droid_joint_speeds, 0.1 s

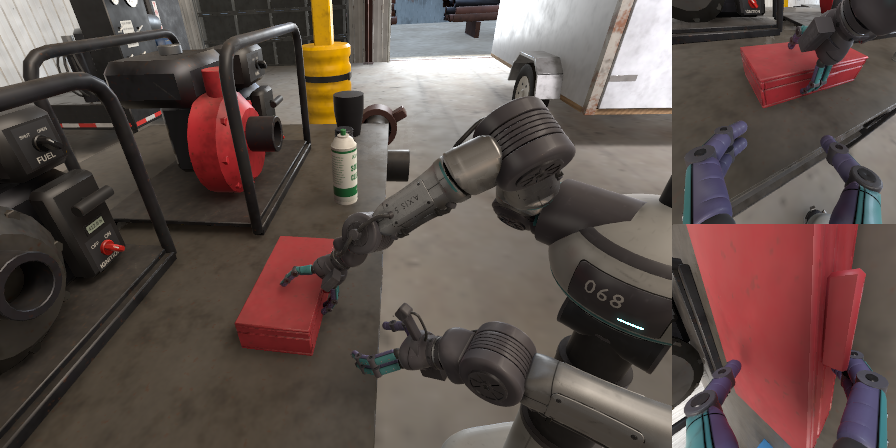R joints 138 -15 -34 110 -100 11 -40, 393 -340 51, 45 -44 -77, -55 54 -63, 74, tips 0 -41 96, 8 44 96, -8 43 96. L joints 91 3 87 78 93 26 -92, 378 -181 69, 21 -85 -48, -97 -24 0, 60, tips 0 36 96, 8 -35 97, -8 -35 97. Torso joints 289. Camera 596 53 473, -48 -69 -54, -80 60 -5

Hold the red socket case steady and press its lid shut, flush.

[0.24, 0.04, 0.23, 0.18, -0.25, -0.21, 0.17, 0.18, 0.000, 0.000, 0.000, 0.000, -0.016, -0.001, 0.000, 0.000, 0.000, 0.02, 0.01, 0.01, 0.02, 0.00, 0.01, 0.02, 0.28, 0.000, 0.000, 0.000, 0.000, 0.000, 0.000, 0.000, 0.000, 0.000, -0.007]
